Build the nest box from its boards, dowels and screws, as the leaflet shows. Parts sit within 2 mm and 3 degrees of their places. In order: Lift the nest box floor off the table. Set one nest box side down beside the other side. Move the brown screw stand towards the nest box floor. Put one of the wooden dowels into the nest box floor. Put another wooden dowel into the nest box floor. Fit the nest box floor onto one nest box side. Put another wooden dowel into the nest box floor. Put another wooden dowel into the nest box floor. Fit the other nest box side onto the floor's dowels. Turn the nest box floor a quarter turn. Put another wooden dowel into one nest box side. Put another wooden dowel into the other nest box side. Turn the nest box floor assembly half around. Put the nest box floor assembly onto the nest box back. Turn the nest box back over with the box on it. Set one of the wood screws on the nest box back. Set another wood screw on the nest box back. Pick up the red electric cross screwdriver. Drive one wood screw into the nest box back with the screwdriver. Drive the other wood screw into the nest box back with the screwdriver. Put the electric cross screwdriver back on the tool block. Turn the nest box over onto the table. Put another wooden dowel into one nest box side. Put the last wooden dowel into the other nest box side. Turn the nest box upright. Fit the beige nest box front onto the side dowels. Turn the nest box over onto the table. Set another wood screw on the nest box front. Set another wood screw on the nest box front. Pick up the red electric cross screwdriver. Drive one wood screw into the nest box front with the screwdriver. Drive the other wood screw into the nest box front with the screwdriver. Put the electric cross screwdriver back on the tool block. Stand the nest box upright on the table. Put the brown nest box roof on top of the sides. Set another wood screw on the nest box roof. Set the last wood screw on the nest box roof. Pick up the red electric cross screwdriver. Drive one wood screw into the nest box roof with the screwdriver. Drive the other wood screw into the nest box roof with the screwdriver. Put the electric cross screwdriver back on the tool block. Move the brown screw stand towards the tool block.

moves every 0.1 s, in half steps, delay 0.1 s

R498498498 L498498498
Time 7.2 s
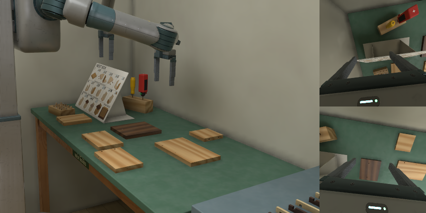C514 R511589733500600500554500416128e506525648 L424572837500600500554500416128e435458766

B500497498
B502491494
B504481488
B505471481
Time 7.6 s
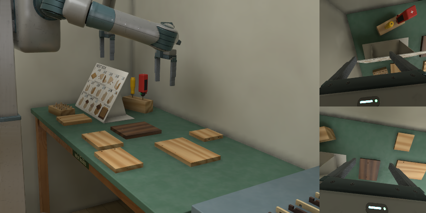C514 R513588731500600500553500415128e507525646 L427573835500600499553499415128e436458765

B506462474
B507454469
B509447465
B509441461
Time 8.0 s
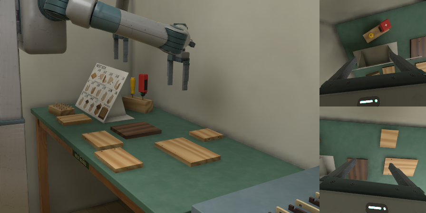C514 R532589700500600500545500410128e517525615 L456572812500600500545500410128e459458740

B510437457
B510433454
B510430453
B510429452
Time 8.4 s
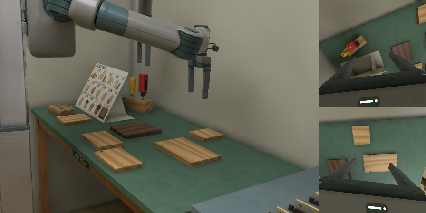C514 R553589655500600500533500405128e527525574 L492573777500600500532500405128e485458705

B510430452
B510432453
B510435456
B509439459
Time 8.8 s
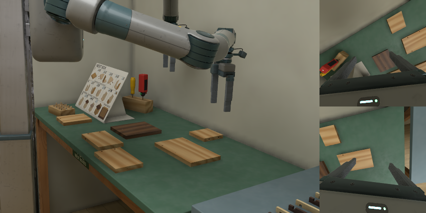C514 R568589605500600500519500402128e531525529 L524572734500600500519500402128e508458665

B508445463
B508452468
B507460473
B505468478
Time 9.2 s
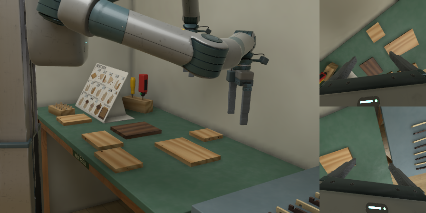C514 R574589569500600501510501400128e530525496 L543572701500600500510500400128e520458634

B504477484
B503487491
hold
hold
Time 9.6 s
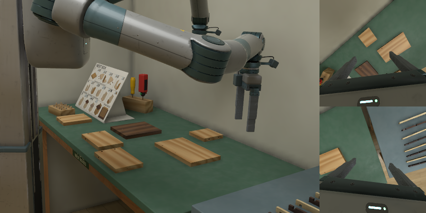C514 R575589557500600501506501400128e529525486 L549572690500600500506500400128e524458624

hold
hold
hold
hold
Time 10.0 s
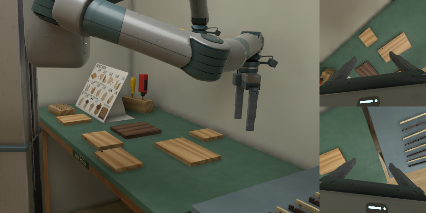C514 R575589559500600500507500400128e529525487 L549572691500600500507500400128e524458624

hold
hold
hold
R495492477500508490500 L508504517509504486500
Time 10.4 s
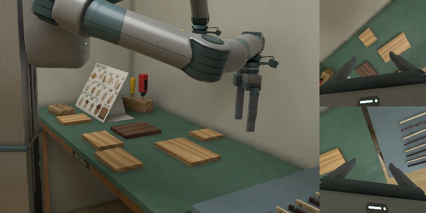C514 R575589558500600500507500400128e529525486 L549572691500600500506500400128e524458624

R493488448502516481500 L521508530521508473500
R491484422502526471500 L529508541529512463500
R488480408503530467500 L532506544534514458500
R488478400502532465500 L527506549536514459500
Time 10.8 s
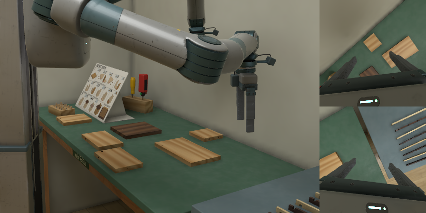C514 R574587548513599500495501400128e525525474 L553574696517598512502512401128e523455624

R487476394502534463500 L518510562541514462500e513548475
R488476390502536461500 L510512572544514466500e526610441
R482474383505540458500 L486512587551518481500e529648426
R477472378510546455500 L451510603558520502500e523662429
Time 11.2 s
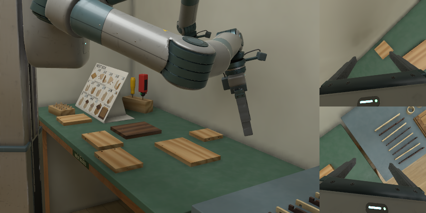C514 R573583531534594497476505403128e514525456 L555576707536588531498534406128e525467618

R461478418523546466500 L417506615561518523500e515652448
R444492488541538489500 L391502620560514540500e508636463
R432506562556528510500 L382490622558508549500e503618479
R427518613565518525500 L379478627558504551500e500608492
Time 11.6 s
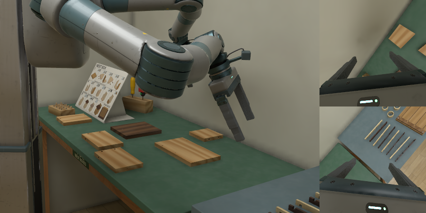C514 R565582524544589505456526414128e502528443 L540577725526579555482560422128e528489611

R426520637569512532500 L382460624558500551500e497602495
R425520644571508535500 L383446620558498551500
R426510639570508538500 L388428613560496550500
R428500629568512540500 L394412605564494547500
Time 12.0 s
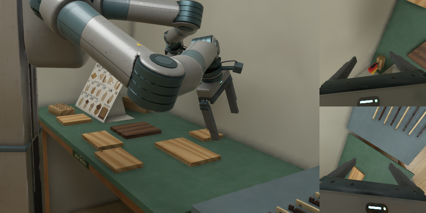C514 R555585543531589533446545429128e499533444 L524571743508565575465573441128e527502611

R431484616563518543500 L409394596567494545500
R437474604560522548500 L424382584569496542500
R440466599558524551500 L442370570571498542500
R441462595556524551500 L457364555572500539500
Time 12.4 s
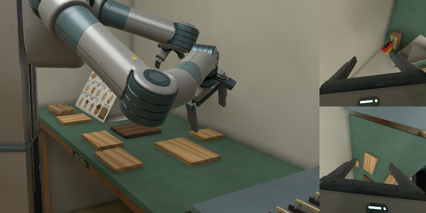C514 R545583561515578560428550453128e496541446 L510554758493534594446578468128e524522611

R452454590558526549500 L475356536574502537500
R472442586559528544500 L494352518575506533500
R495432581562530540500 L510348500576508530500
R514426575563532535500 L522350487576510530500
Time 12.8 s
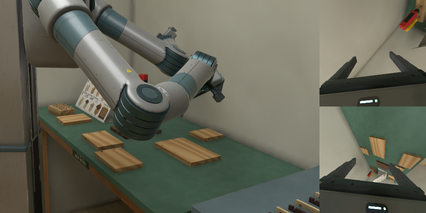C514 R538574577508555583409537483128e491552449 L507529763492488599429570503128e512550613

R537418564565534525500 L538354469576514528500
R557408553569536513500 L553364451576518528500e409624551
R571396535569538499500 L566374430576520528500e404616556
R580386517569538489500 L575386414576522528500
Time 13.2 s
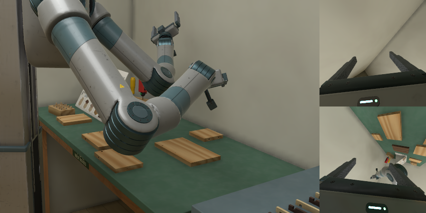C514 R546560587520523595405528514128e485563454 L514506757505449586421550534128e499569620

R583376496568540483500 L584398399574522529500
R581368476568540483500 L589412386574524529500
R577366458568538491500 L595428374574524529500
R573370443568536501500 L597446364572526531500
